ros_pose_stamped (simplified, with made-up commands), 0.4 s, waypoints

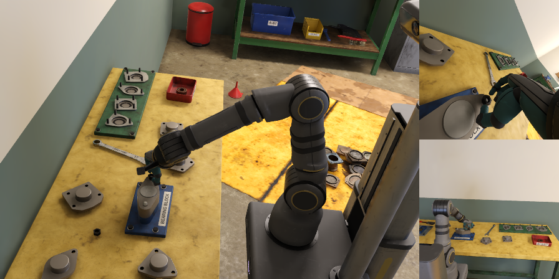R 458 -51 71, 1 -3 -100, 44 -90 3, 15, tips 14 20 90, 14 59 91, 5 37 61. Base. Camera 350 812 836, -3 -81 -58, -99 -4 11
pose: {position: {x: 0.4578, y: -0.0512, z: 0.0711}, orientation: {x: 0.974, y: 0.227, z: 0.001, w: 0.015}}
gripper: {position: 0.0151}
thumb: {thumb_x: 0.0143, thumb_y: 0.0202, thumb_z: 0.0904}
index: {index_x: 0.0142, index_y: 0.0592, index_z: 0.0913}
middle: {middle_x: 0.0052, middle_y: 0.0366, middle_z: 0.0614}
base: {forward: 0.0000, left: 0.0000, turn_left: 0.000}

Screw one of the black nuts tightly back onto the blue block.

pose: {position: {x: 0.4581, y: -0.0512, z: 0.0709}, orientation: {x: 0.810, y: 0.587, z: 0.007, w: 0.012}}
thumb: {thumb_x: 0.0149, thumb_y: 0.0200, thumb_z: 0.0903}
index: {index_x: 0.0143, index_y: 0.0590, index_z: 0.0913}
middle: {middle_x: 0.0052, middle_y: 0.0363, middle_z: 0.0622}
base: {forward: 0.0000, left: 0.0001, turn_left: 0.000}
